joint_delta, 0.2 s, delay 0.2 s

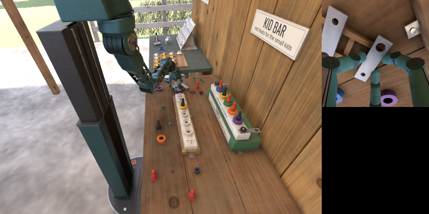R joints -68 24 78 -22 -67 -145, 300 444 26, 1 1 -100, -82 -58 -1, 30, tips 0 -27 152, 18 11 151, -19 11 151. Torso joints 754. Base. Camera 271 -649 747, -6 77 -64, 100 4 -5

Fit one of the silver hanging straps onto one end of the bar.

R484488630426385614485t500510497i494495497m504496498 B500500500
